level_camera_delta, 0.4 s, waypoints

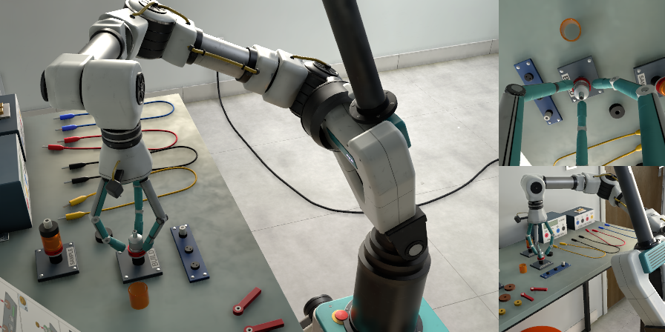R -190 711 792, 0 100 -1, -85 0 52, 34, tips 0 -22 199, 21 13 200, -21 12 200. Camera 766, 0 57 82, 100 0 0

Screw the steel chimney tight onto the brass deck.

R501500498500500500487t500505500i493495500m507496500
